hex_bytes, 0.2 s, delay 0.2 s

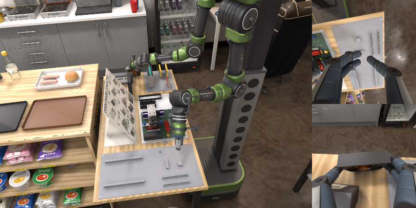R -212 1003 1578, -18 70 69, 97 0 25, 86, tips 0 -51 145, 12 52 146, -12 52 146. L 69 874 712, 0 100 0, -13 0 -99, 12, tips 0 15 146, 12 -14 146, -12 -14 146. Base. Camera 1068, -3 65 76, 100 4 0

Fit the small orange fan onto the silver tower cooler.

94D80A6448A57FE75D709800800800800800800800800800800800800800800800E5D800800800800800800800800800800800800
